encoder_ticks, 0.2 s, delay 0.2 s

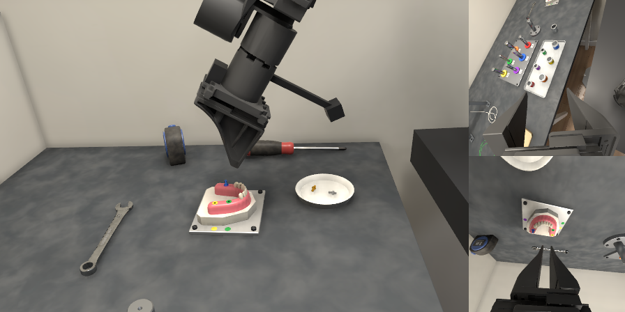R joints 5 11 113 23 89 0, 461 -265 101, 54 6 -84, -8 100 2, 13. L joints -69 -9 126 86 49 29, 220 362 206, 50 -51 -70, -86 -38 -34, 75. Camera 389 253 370, 13 -88 -45, -99 -10 -9
2100,2175,3336,2310,3061,2052,13,1263,1941,3478,3030,2610,2377,75

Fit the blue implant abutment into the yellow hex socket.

2093,2189,3334,2294,3069,2061,13,1263,1941,3478,3030,2610,2377,75
